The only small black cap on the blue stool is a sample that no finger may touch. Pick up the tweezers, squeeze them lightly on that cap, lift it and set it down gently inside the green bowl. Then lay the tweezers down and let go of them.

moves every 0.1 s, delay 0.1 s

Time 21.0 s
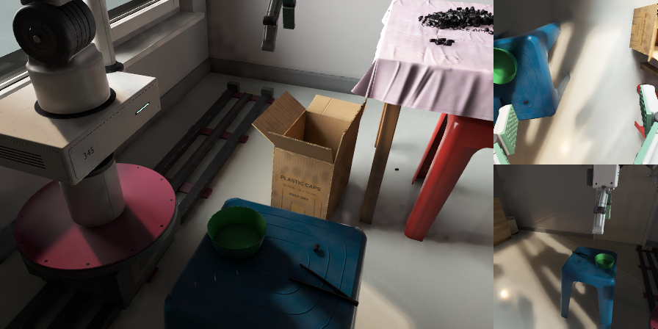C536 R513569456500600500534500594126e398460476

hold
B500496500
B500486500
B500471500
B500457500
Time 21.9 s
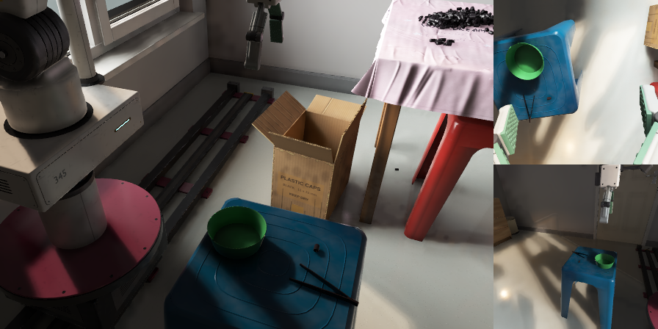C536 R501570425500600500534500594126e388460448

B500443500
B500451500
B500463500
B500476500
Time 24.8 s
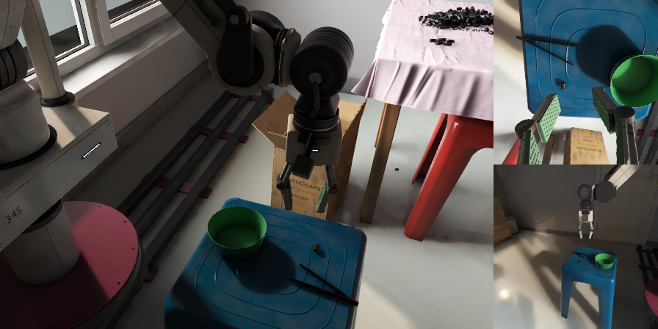C536 R523615377500600504400500499041e431479406

R521537478501456500500
R520538479501456500500
R519539480500456500500
R517539482500457500500
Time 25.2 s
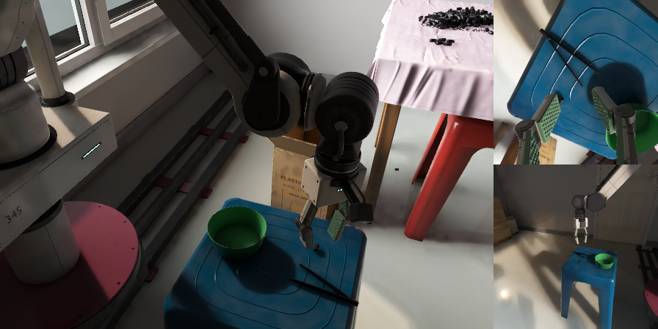C536 R530629369497600504416500446041e443489400

R515539484500460500500
R512538487500467500500
R510536490500475500500
R506532493500485500500
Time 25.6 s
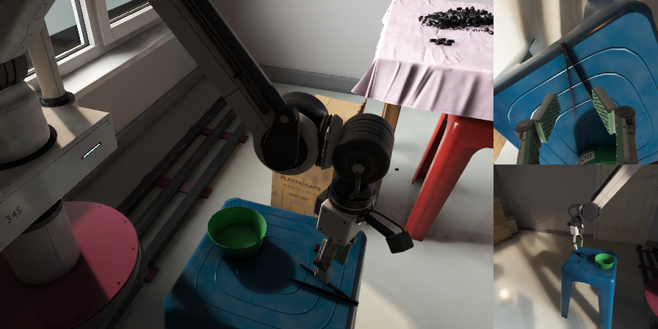C536 R534640365496600503439500421041e451499396

R503526496
R501517498
hold
hold
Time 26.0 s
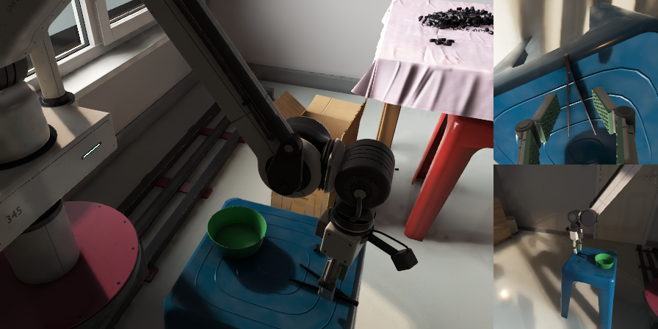C536 R535647364496600503444500417041e455504395

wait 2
R501501500
R501504501
R502506501
R502507501
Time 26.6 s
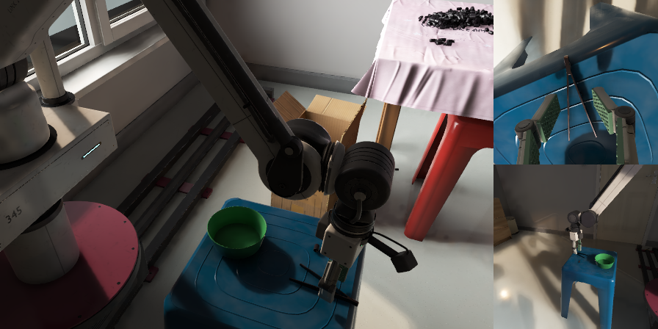C536 R535648364496600503444500417041e455505395

R502507501
R502507501
R502506501
R502506500
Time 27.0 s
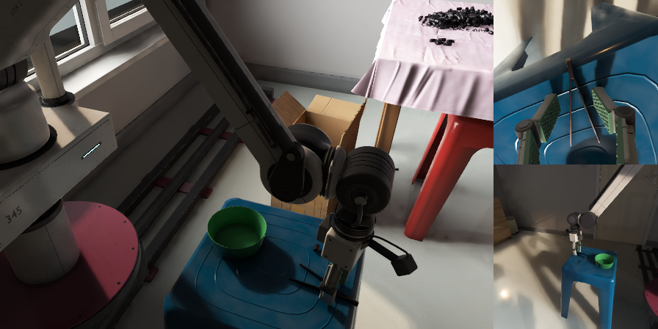C536 R536650365496600503444500417041e456506394

R501506500
R500506500
R500505500
R500500500
hold
